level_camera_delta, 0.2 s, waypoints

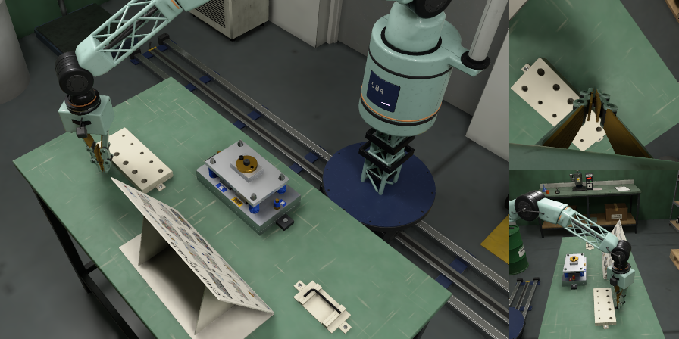R -470 1156 1054, -1 100 0, -99 -1 13, 5. Base. Camera 1198, -1 75 66, 100 1 0

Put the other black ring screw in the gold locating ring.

R502450501500500500495 B500500500
